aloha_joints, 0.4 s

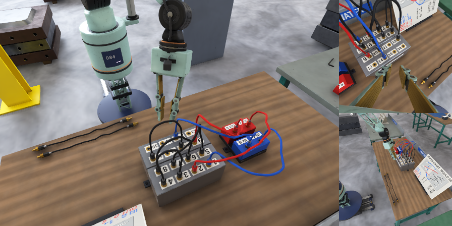R joints -11 40 103 -40 29 89, 885 65 166, 29 -26 -92, -69 -73 -1, 30. Torso joints 153. Base. Camera 1355 -116 721, -63 26 -73, 41 91 -3
[-0.198, 0.704, 1.793, -0.695, 0.503, 1.547, 0.17, 0.153, 0.000, 0.000, 0.000]

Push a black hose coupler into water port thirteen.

[-0.018, 0.721, 1.739, -0.108, 0.654, 1.193, 0.17, 0.153, 0.000, 0.000, 0.000]
